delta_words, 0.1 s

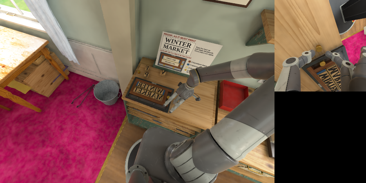R 310 803 383, -10 99 -8, -78 -12 -61, 33, tips 0 -29 176, 30 124 157, 0 27 178, -30 125 157. Base. Camera 878, 0 87 50, 100 0 0

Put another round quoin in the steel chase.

R down 20 away 1 tipaway 0 open 1t500500500i500499501m500500500r500500500
